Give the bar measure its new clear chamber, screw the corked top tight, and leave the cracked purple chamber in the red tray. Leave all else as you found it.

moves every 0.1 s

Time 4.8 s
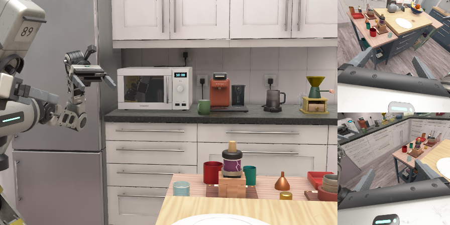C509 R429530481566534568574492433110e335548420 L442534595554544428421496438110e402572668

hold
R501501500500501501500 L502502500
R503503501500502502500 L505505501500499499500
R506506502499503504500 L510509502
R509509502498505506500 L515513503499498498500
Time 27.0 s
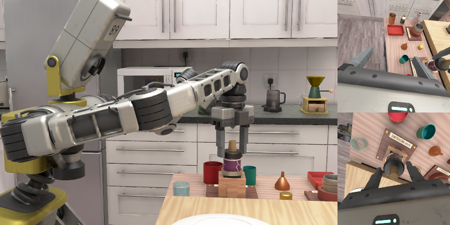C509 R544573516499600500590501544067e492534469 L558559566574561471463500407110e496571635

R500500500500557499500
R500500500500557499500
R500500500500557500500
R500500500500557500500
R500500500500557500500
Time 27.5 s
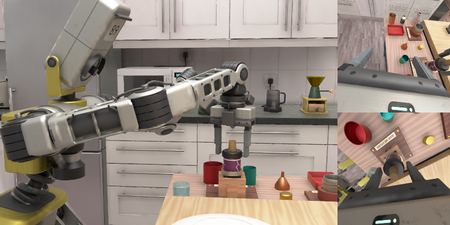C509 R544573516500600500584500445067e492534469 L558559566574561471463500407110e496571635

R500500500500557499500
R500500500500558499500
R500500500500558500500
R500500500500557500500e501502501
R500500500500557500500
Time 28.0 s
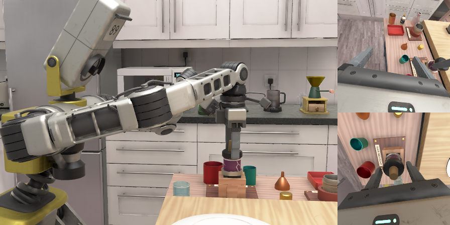C509 R544573516500600500494500400067e492533469 L558559566574561471463500407110e496570635

R500500500500557500500
R500500500500557500500
R500500500500557500500
R500500500500557500500
R500500500500557500500
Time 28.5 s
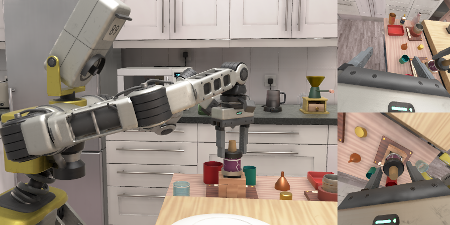C509 R544573516500600500411500455067e492532469 L558559566574561471463500407110e496570635

R500500500500557500500
R500500500500558500500
R500500500500558500500
R500500500500553500500
R500500500500534500500
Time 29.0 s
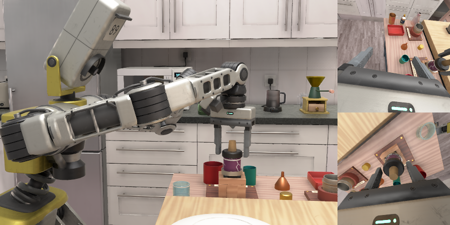C509 R544573516500600500410500544067e491531469 L558559566574561471463500407110e496570635

hold
R500500500500502500500
R500500500500500500460
R500500500500500500460
R500500500500499500460
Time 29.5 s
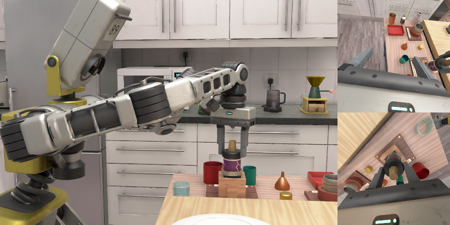C509 R544573516500600500416500554053e491531469 L558559566574561471463500407110e496570635

R500500500500499500490
R500500500500500500490
R500500500500500500490
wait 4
R500500500500477500500
R500500500500454500500
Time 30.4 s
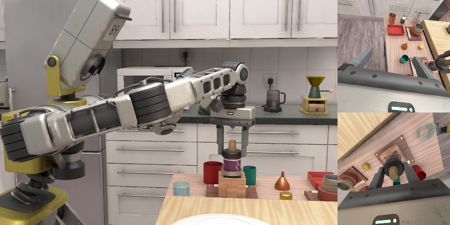C509 R544573516500600500406500534053e491531469 L558559566574561471463500407110e496570635

R500500500500444500500
R500500500500443500500
R500500500500442500500
R500500500500443500500
R499500500500443500500
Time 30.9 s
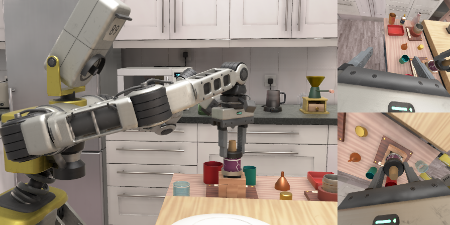C509 R544573516500600500423500436053e492532469 L558559566574561471463500407110e496570635

R499500500500443500500
R500500500500442500500
R500500500500442500500
R500500500500443500500
R500500500500443500500
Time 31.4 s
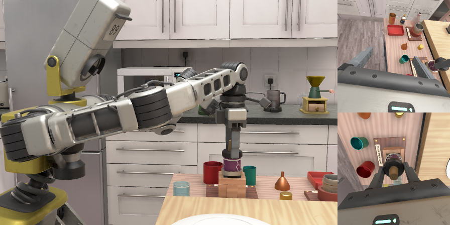C509 R544573516500600500517500401053e492533469 L558559566574561471463500407110e496570635

R500500500500443500500
R500500500500443500500
R499500499500443500500
R500500499500442500500
R500500500500442500500
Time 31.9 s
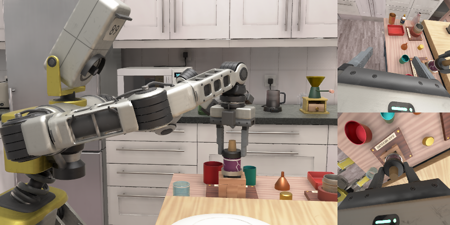C509 R544573516500600500594500465053e492534469 L558559566574561471463500407110e496570635

R500500500499443500500
R500500500499443500500
R500500499500443500500
R500500499500443500500
R500500500499443500500
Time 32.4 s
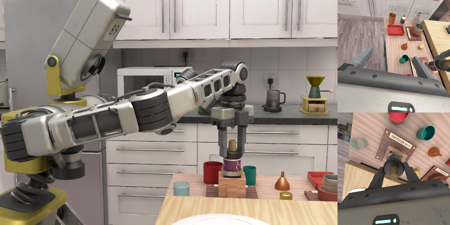C509 R544572516500600500577500563053e492535469 L558559566574561471463500407110e496570635

R500500500499443500500
R500500500500442500500
R500500500500442500500
R500500500499443500500
R500500500499443500500
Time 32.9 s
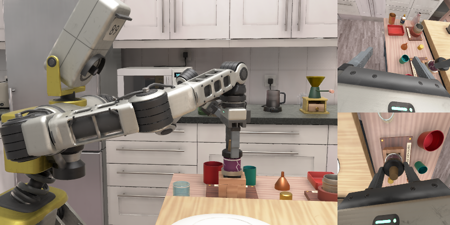C509 R544572516500600500484500599053e492535469 L558559566574561471463500407110e496570635

R500499500500446500500
R500497500500466500500
R500495500500487500500
hold
hold
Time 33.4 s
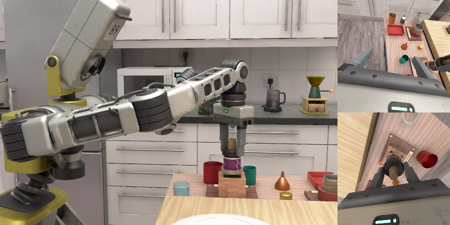C509 R544571516500600500446500584053e492535469 L558559566574561471463500407110e496570635

hold
R500501500
R500503500500500500514
R500503500
hold
hold
